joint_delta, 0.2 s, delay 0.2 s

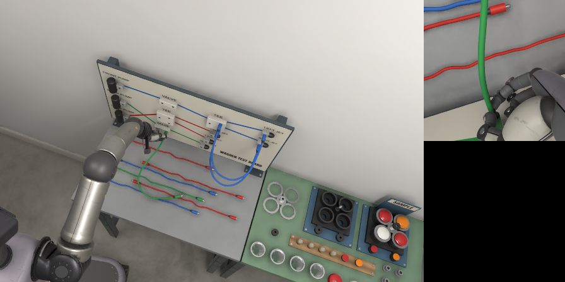R joints 123 8 -2 76 -45 -30 -71, 610 -321 122, 32 -84 -44, 14 51 -85, 0, tips 14 31 90, 16 47 92, 5 37 56, -8 35 49. Torso joints 844. Base. Camera -23 -455 1443, 45 -3 -89, 15 -98 11

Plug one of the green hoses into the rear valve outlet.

R500500499503500500501509t501493500i498507499m500499506r500499505 B500500500
